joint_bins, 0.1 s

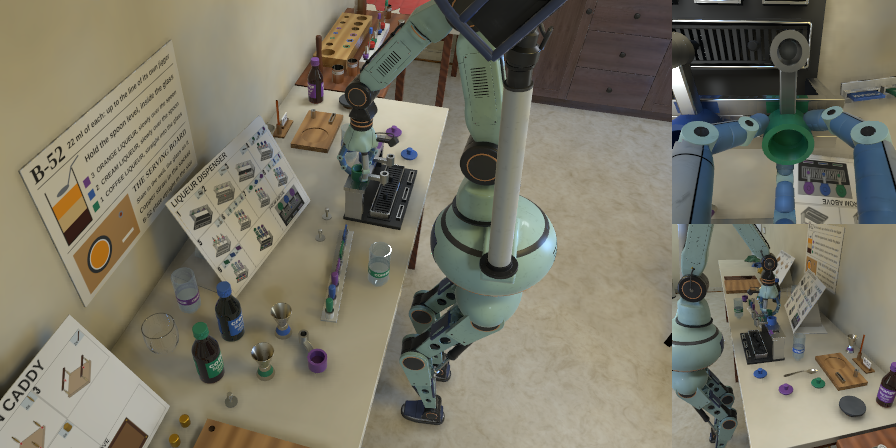R joints 7 3 135 3 36 -69, 307 -31 139, 0 2 -100, 50 86 2, 36, tips 0 -23 144, 25 14 144, -22 14 144. Torso joints 288. Base. Camera 43 1186 1094, 19 -71 -68, -96 -27 0

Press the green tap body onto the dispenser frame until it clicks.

128 124 127 128 132 128 37 128 128 128 128 128 128 128 128 128 128 128 128 128
